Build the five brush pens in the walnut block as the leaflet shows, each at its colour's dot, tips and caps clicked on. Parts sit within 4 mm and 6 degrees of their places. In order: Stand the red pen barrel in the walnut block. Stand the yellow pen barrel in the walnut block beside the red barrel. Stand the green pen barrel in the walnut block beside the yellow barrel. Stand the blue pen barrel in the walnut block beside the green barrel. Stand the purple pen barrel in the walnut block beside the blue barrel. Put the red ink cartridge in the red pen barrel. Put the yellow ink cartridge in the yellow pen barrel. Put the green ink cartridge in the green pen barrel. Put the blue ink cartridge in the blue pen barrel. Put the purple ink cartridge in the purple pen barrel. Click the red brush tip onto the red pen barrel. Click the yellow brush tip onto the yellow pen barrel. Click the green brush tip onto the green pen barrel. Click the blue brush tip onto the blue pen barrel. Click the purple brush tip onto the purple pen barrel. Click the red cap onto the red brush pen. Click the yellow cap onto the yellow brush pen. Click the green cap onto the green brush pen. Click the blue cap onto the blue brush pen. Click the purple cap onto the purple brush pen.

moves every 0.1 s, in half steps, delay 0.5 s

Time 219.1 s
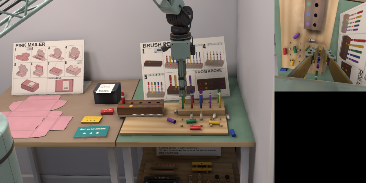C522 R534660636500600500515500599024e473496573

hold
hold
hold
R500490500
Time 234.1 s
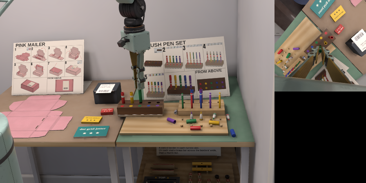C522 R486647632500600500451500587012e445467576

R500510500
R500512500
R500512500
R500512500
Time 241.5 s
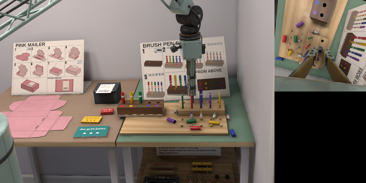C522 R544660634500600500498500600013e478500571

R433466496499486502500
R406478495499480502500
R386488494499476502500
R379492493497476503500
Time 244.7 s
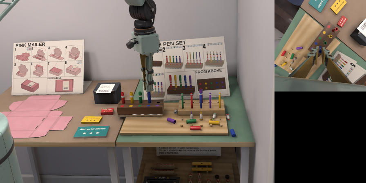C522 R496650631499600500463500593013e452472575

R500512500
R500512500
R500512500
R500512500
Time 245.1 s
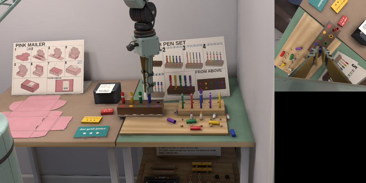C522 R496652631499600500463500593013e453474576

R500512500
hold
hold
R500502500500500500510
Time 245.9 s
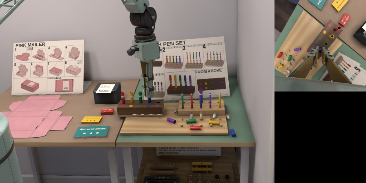C522 R496657631499600500463500593013e454476577

hold
hold
hold
hold
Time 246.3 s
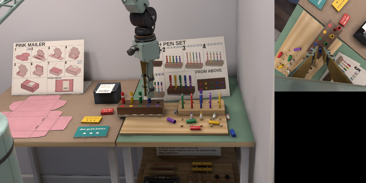C522 R496657631499600500463500593020e454476577

R500488500
R501472498500500500504
R507446501500504500500
R518430500500508500500
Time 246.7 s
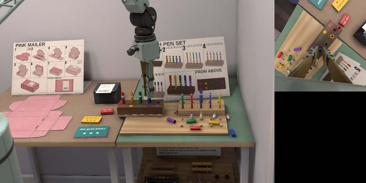C522 R496657631499600500463500593020e454476577

R547430503500516500500
R576444503500524500500
R608470504499528502500
R627490504499528502500
R638502505500530500500
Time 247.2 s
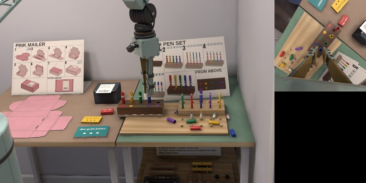C522 R497649631500600500465500594024e452470573

R640506504501530498500
R635508503501530496500
R628516502501528496500
R604536503501526496500
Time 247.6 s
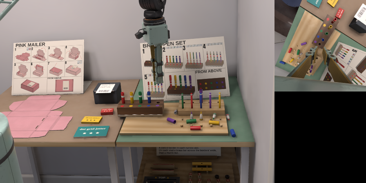C522 R513639631499600500480500598024e461473569

R577550501502522494500
R541550500502514494500
R517538501
R506522499502502494500
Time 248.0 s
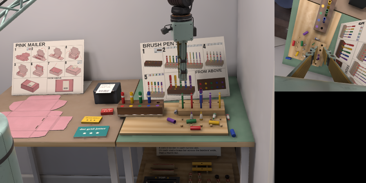C522 R541640632498600499501501600024e475489567

R502512501
R500504500
hold
R500502500500500500500
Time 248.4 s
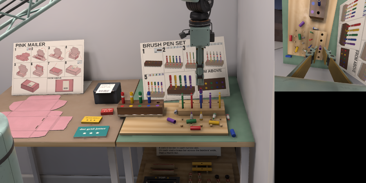C522 R554648633498600499514501599024e481500567

hold
hold
hold
hold
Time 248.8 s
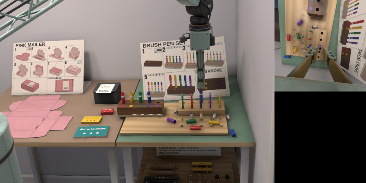C522 R555650633500600500515500599024e481500567

R500508500
R498516499
R498528499
R498534499
R500534500
R500528500
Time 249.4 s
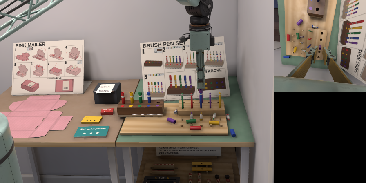C522 R555651633500600500515500599024e481500567

R500516500
R500508500
hold
hold
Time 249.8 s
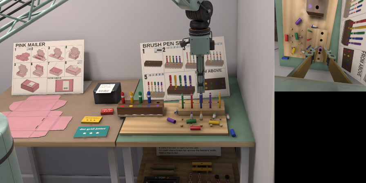C522 R554656632500600500515500599024e482503568

R500500500500500500476
hold
hold
hold
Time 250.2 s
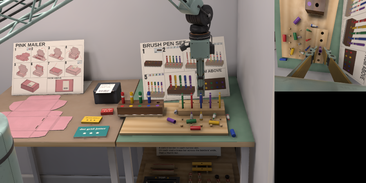C522 R554660632500600500515500599024e483506569

hold
hold
hold
hold
R500488500
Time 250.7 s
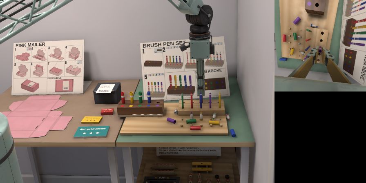C522 R554660632500600500515500599013e483506569

R500474500
R497454500
R490442500500498500500
R467442499499490502500
R439450499499480502500
R401470494499470502500
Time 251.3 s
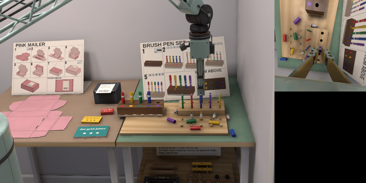C522 R554658633500600500515500599013e483506569

R374482492499460502500
R359488492497456503500
R359492492496456505500
R376500490495462506500
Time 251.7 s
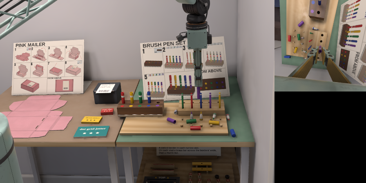C522 R550647632500600501510499599013e479496567

R398506491496468505500
R436512496498480506500
R467512496498490506500
R490510500
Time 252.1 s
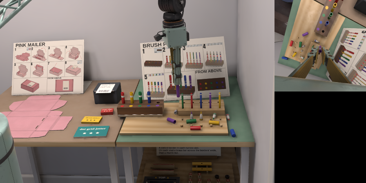C522 R521644631502600501478499598013e463475569

R499508502
hold
R500504500
hold
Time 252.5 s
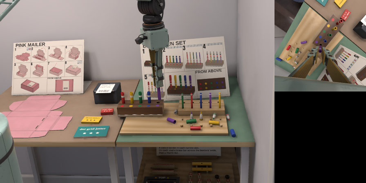C522 R506645629501600500463500593013e456470571

hold
hold
hold
hold
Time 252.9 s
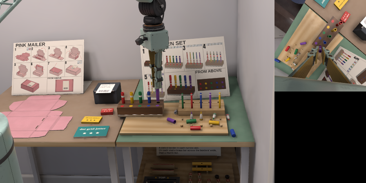C522 R506646629499600500463500593013e457472571

R501502498
R503506500
R503510500
R502512501
R500510500
R500510500
R500512500
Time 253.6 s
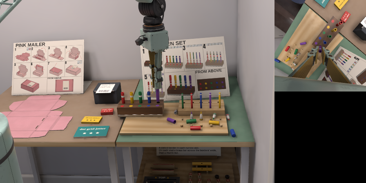C522 R506646629499600500463500593013e457472571

R500512500
R500512500
R500512500
R500514500
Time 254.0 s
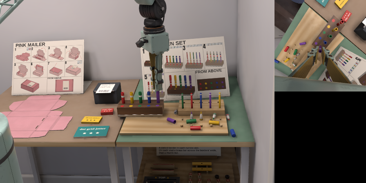C522 R506649629499600500463500593013e458474572

R500512500
R500512500
R500512500
R500512500
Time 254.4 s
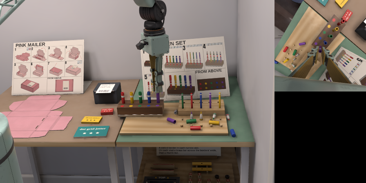C522 R506651629499600500463500593013e458475573

R500510500
R500510500
R500512500
R500508500
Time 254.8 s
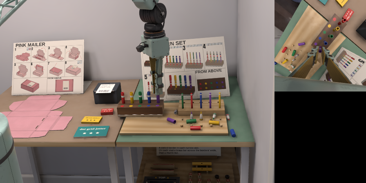C522 R506654629499600500463500593013e459477574

R500504500
hold
hold
R500502500500500500510
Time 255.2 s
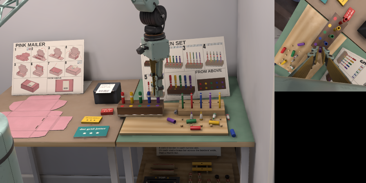C522 R506656629499600500463500593013e460479574

R500502500500500500506
R500500500
hold
hold
hold
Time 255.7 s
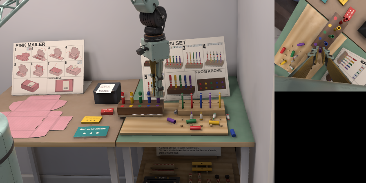C522 R506657629499600500463500593013e460479574

hold
R500488500
R503472500
R510446498500502500500
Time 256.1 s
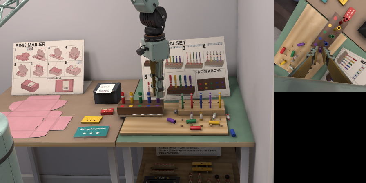C522 R506657629499600500463500593019e460479574

R524430494500504500500
R557434485500510500500
R589454477500514500500
R618480468499516502500
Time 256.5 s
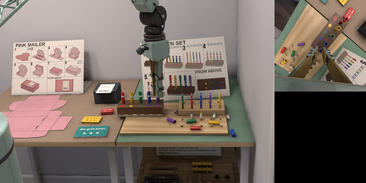C522 R506654629499600500463500593019e459477574

R626500464499516502500
R615518468500514500500
R590532473500512497500
R555534483501508496500
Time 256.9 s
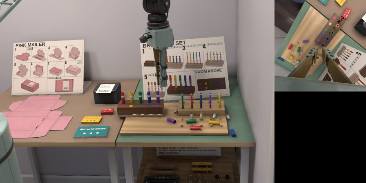C522 R516642627500600501468500595019e461471567

R526530490
R507518498501502496500
R500510500
hold
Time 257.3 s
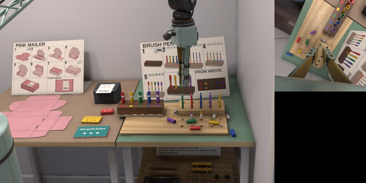C522 R537643621498600500477500597019e472478562

R500504500
hold
hold
hold
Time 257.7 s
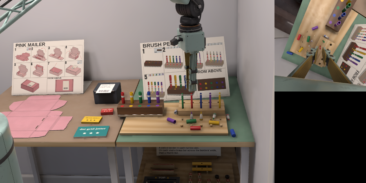C522 R542648619499600500480499598019e477484561

hold
hold
R500512500
R500522500
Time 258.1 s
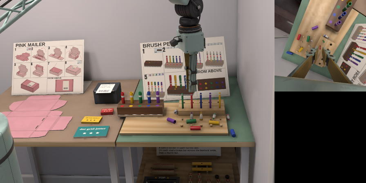C522 R542648619500600500480500598019e477484561

R500530500
R498526499
R498518499
R500510500
hold
R500500500498500499481
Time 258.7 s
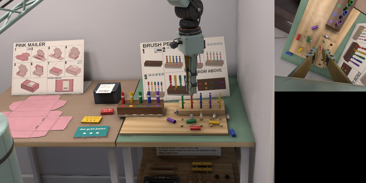C522 R542652619500600500480500598019e478487562

hold
hold
R500502500
hold
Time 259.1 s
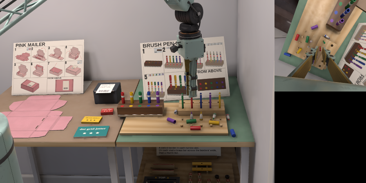C522 R542654619500600500480500598019e478488563

hold
hold
hold
R500490500
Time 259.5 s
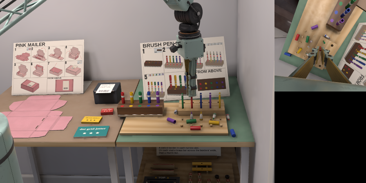C522 R542654619500600500480500598007e478488563

R500476500
R500454500
R500434500
R493414502499504502500
R483400504499510502500
R461404509499516502500
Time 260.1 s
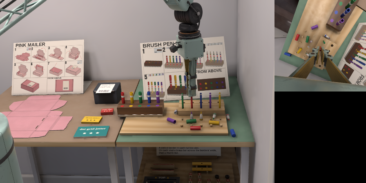C522 R542654619500600500480500598006e478488563

R436418515499518502500
R404450522499520502500
R380478525497520503500
R365496528497520503500
